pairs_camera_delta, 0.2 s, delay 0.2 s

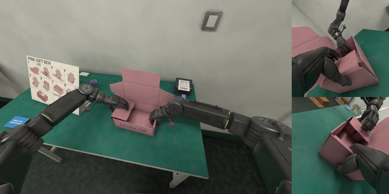R 54 156 657, 4 71 70, -96 -17 22, 6, tips 13 29 104, 17 47 105, 3 47 105, -10 48 102, -24 60 92. L -143 76 645, 39 66 64, -92 25 31, 72, tips 13 3 104, 17 -81 105, 3 -81 105, -10 -81 102, -24 -82 89. Base. Camera 602, 0 -70 -71

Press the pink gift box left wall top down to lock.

R: position x=+0 y=+0 z=+0 rotation rx=-0.1 ry=+0.0 rz=+0.1 grip=-6 thumb thumb_x=+1 thumb_y=+7 thumb_z=-2 index index_x=+0 index_y=-3 index_z=-1 middle middle_x=+0 middle_y=-5 middle_z=-2 ring ring_x=+0 ring_y=+0 ring_z=+0 little little_x=+0 little_y=+0 little_z=+0 | L: position x=+5 y=+21 z=+26 rotation rx=+1.2 ry=-1.2 rz=+12.1 grip=-1 thumb thumb_x=+0 thumb_y=-1 thumb_z=+0 index index_x=+0 index_y=+0 index_z=+0 middle middle_x=+0 middle_y=+0 middle_z=+0 ring ring_x=+0 ring_y=+0 ring_z=+0 little little_x=+0 little_y=+1 little_z=+1 | base forward=+0 left=+0 turn_left=+0.0
